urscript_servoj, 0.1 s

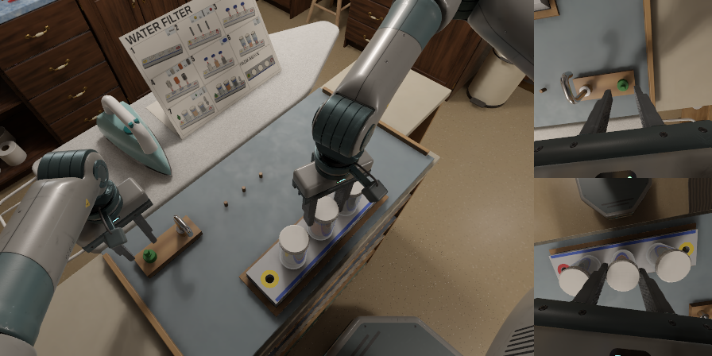R joints 102 17 -102 119 -84 77 -61, 461 -4 130, 0 0 -100, 32 95 0, 58. L joints 101 40 -112 84 -80 76 -139, 688 305 102, 0 0 -100, 0 100 0, 43. Torso joints 744. Base. Camera 303 286 738, 41 -37 -83, -70 -71 -3
servoj([1.7875, 0.2953, -1.7824, 2.0764, -1.4617, 1.3477, -1.0676]) # right
rq_move(139) # right
servoj([1.7706, 0.7053, -1.9567, 1.4661, -1.3920, 1.3313, -2.4335]) # left
rq_move(170) # left
set_torso([0.744])
set_base([0.000, 0.000, 0.0000])

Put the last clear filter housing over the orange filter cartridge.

servoj([1.8069, 0.2930, -1.8076, 2.0804, -1.4583, 1.3164, -0.3901]) # right
rq_move(149) # right
servoj([1.7696, 0.7054, -1.9568, 1.4655, -1.3921, 1.3305, -2.4342]) # left
set_base([0.000, 0.000, -0.0001])
